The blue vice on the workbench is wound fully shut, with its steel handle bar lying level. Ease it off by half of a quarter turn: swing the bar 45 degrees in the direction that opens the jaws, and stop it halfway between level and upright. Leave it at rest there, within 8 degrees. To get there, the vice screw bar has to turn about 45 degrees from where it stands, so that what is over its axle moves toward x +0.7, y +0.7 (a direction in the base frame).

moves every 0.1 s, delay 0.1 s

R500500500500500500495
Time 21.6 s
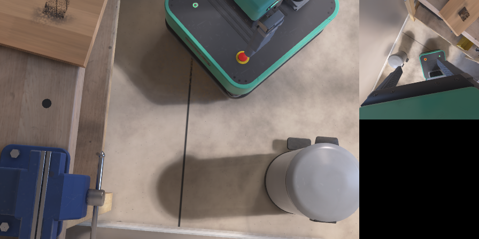C581 R514640311500600500435500576110e550570397

R496502498498499501500
R489504494495498502491
R480507490492497504500
R473510487489496506485
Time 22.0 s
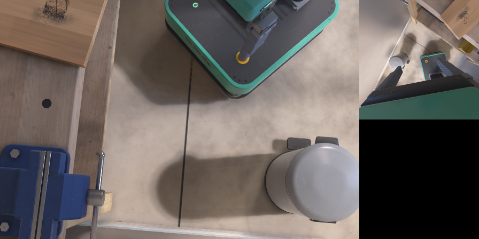C581 R511641309498600495433502575109e550571397

R470512484486494507500
R468513483485493507495
R467513482484493507500
R467513482484492507495
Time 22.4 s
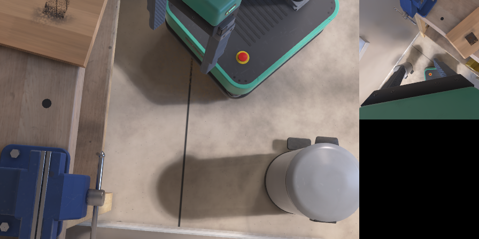C581 R498646302490596475426510567090e550571399

R469512482484491508500
R471513483484491508495
R472512483484491508500
R473512484485491508496
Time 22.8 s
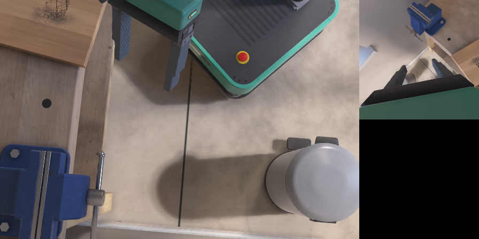C581 R484652294485587452417516553080e549572399

R475512484486490508500
R476512484486490508494
R477512484486490508500
R479512485486489509496
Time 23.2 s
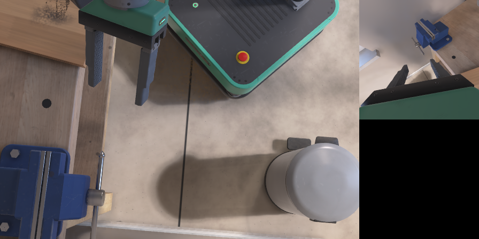C581 R474657287485573434408515537070e543574395

R480513485486489510500
R482514485487489509495
R486513486488490508500
R490513488489491508495
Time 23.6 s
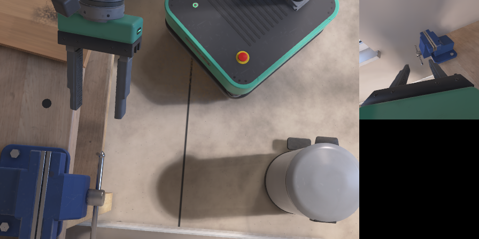C581 R465663280489558419402507519061e532579390

R494510490492493507500
R497508493494494505500
R499505496
R500502499498499501500
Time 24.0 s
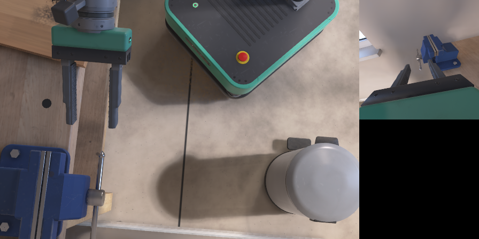C581 R463667277493548412400500508056e523585386

R501500500
hold
R500500500500500500492
R501508495
R502519487500499499487
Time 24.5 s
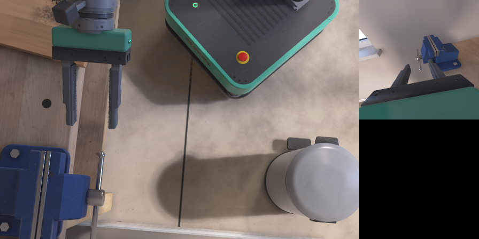C581 R463667276493547412400500508056e522585386

R501530481
R500534479500500500484
R501532481
R500526484500501501495
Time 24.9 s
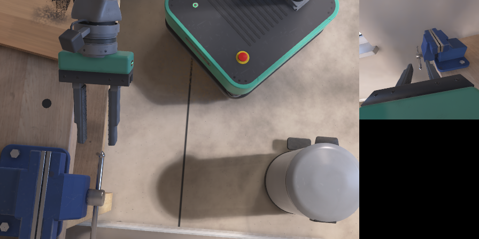C581 R464679269494547412400501507038e516592379

R499518489
R500512493500500500467
R500507496
R500504498500501500500
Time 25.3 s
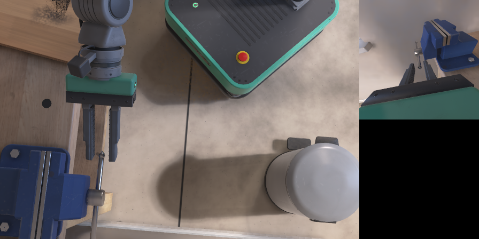C581 R464687264494547412400500507024e513597374

hold
hold
R500499500503500500500
R500497500506500499500
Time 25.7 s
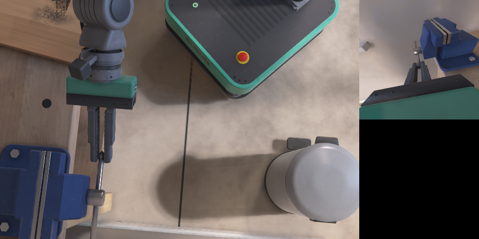C581 R463688263493547412400500508012e513598374

R500494500510500499500
R500492499513499499500
R500491499514499499500
R500490498514500499500
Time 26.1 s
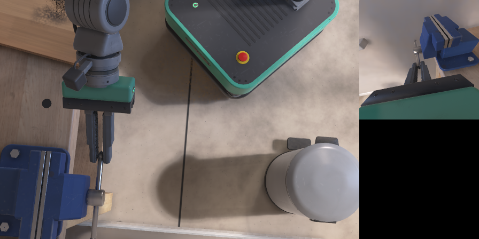C581 R463687263494560420400500508012e516594373

R500489497515500499500
R500489497516500499500
R500490496515500499500
R500491496515500499500
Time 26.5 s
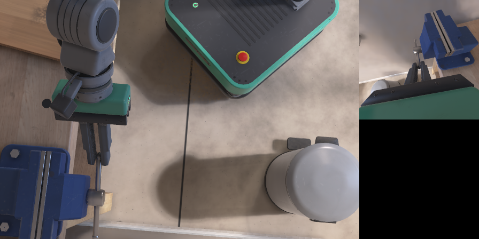C581 R463683263495578438400500508012e519591370

R500491495515500499500
R500491495514500499500
R500492495512500499500
R500493495511500499500
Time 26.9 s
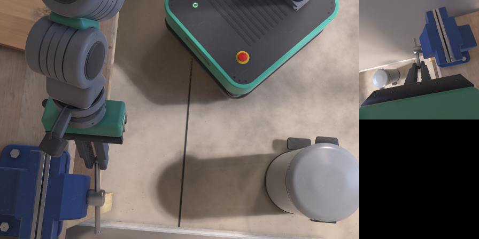C581 R463679261497591458400500508012e518595362

R500494496508499500500
R500496497505499500500
R500498498502500500500
hold
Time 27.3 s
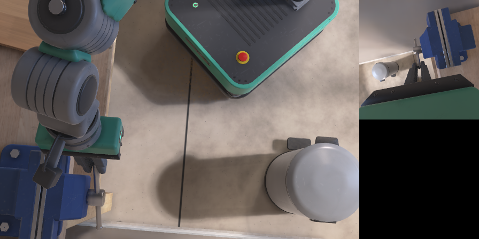C581 R463677260498596472400500508012e515601356

R500499499500500500500
hold
hold
R500500500499500500513
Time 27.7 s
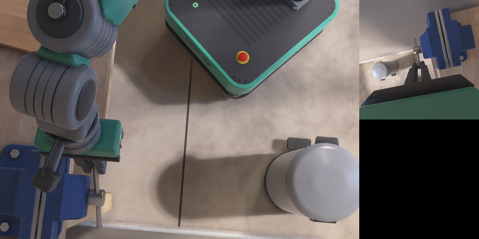C581 R463677260498596473400500508012e515601355

hold
hold
hold
R500500500
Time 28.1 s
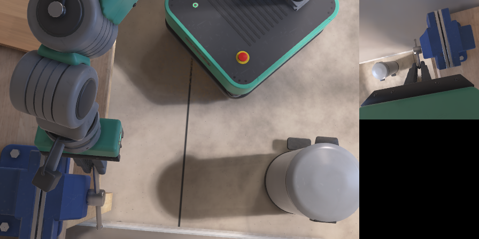C581 R463677260498596472400500508017e515601355

hold
R500498501
R500490504
R501480508499500501513
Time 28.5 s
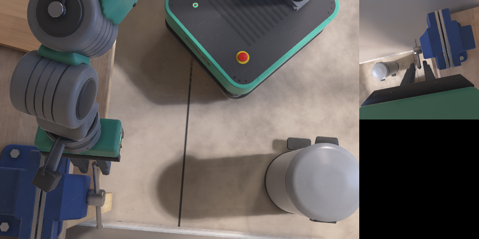C581 R463677260498596472400500508025e515601355

R503470515497500501500
R506465521496500500534
R508467526496500500500
R509473527497500500540
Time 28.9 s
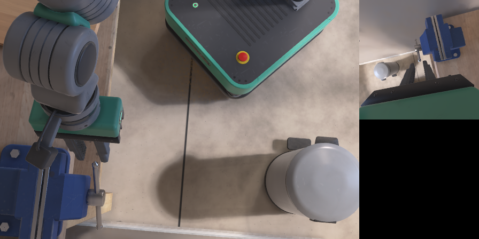C581 R465665266497595468400499508031e519592363

R509480523498500499540
R506488516499499499500
R503495508
R501498503500500500500
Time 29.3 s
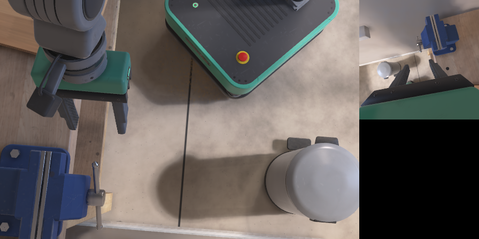C581 R468656275497593464400500508067e525583373

hold
hold
hold
hold
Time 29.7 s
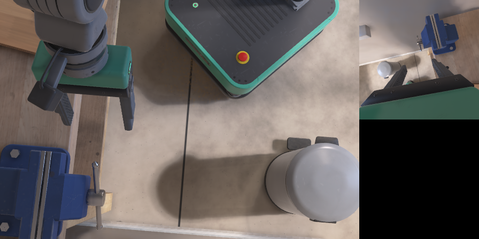C581 R468655276497593464400500508080e525583374

hold
hold
hold
hold
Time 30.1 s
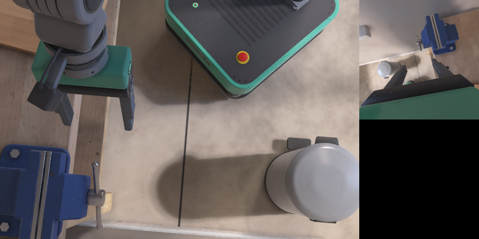C581 R468655276497593464400500508080e525583374

hold
hold
hold
hold
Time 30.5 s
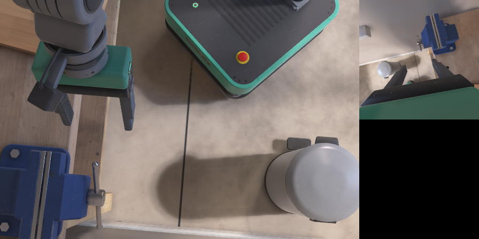C581 R468655276497593464400500508080e525583374

done
